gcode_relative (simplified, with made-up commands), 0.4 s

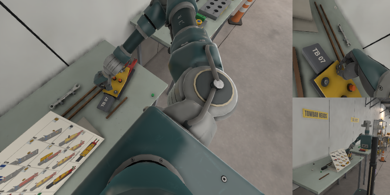R 463 -105 63, 0 0 -100, 76 65 0, 4, tips 15 33 124, 15 62 125, 6 43 73, -10 40 64, -21 39 58. Base. Head -49 69. Camera 90 -47 639, 23 -27 -93, -76 -65 0

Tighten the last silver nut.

G91 G1 X-0.4 Y0.1 Z0.0 A-0.7 B0.1 C-3.5 S0.0
M100 (thumb) 0.1 2.5 0.2
M100 (index) 0.1 -0.4 0.1
M100 (middle) 0.1 0.1 -2.6
M100 (ring) 0.0 0.0 -1.6
M100 (little) 0.4 0.0 -2.9
